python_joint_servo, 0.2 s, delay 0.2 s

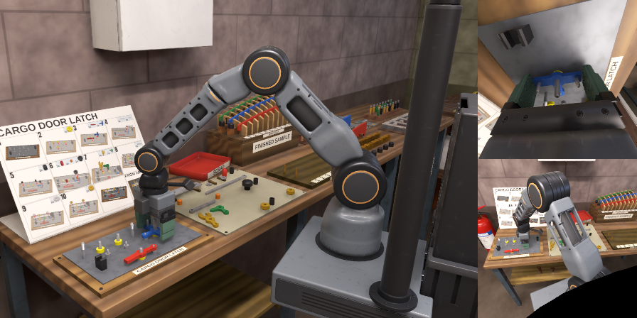R joints -17 37 99 0 44 122, 515 141 31, 0 0 -100, -97 25 0, 80. Torso joints 510. Base. Camera -83 941 562, 40 -86 -33, -90 -43 3
arm.servo_j([-0.300, 0.643, 1.732, -0.005, 0.763, 2.130])
arm.gripper.move(0.080)
torso.move(0.510)
base.move(0.000, 0.000, 0.000)

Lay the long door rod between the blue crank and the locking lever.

arm.servo_j([-0.298, 0.574, 1.726, -0.004, 0.838, 2.128])
